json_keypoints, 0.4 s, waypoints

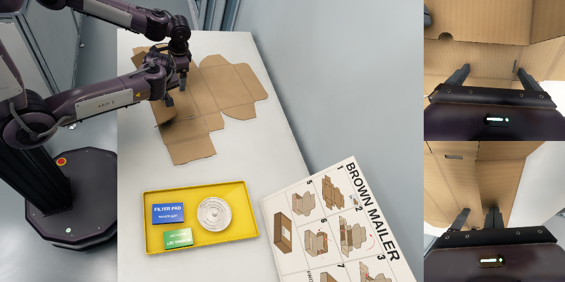R 407 -29 891, 14 30 -94, -98 -12 -19, 0. L 495 74 865, 2 0 -100, 0 100 0, 110. Base. Camera 242 -641 1589, 32 46 -83, 92 -35 16
{"right": {"points": [390.2, -65.2, 1004.3, 416.9, -27.4, 893.1, 397.4, -29.8, 889.4]}, "left": {"points": [492.5, 74.5, 985.2, 495.2, 139.4, 865.2, 495.3, 9.4, 865.2]}, "base": [0.0, 0.0, 0.000]}

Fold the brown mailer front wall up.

{"right": {"points": [351.7, -69.0, 1034.2, 385.2, -31.4, 924.6, 361.1, -34.7, 918.9]}, "left": {"points": [491.5, 75.3, 974.6, 493.7, 140.0, 854.5, 493.9, 10.0, 854.7]}, "base": [0.1, 0.0, 0.000]}
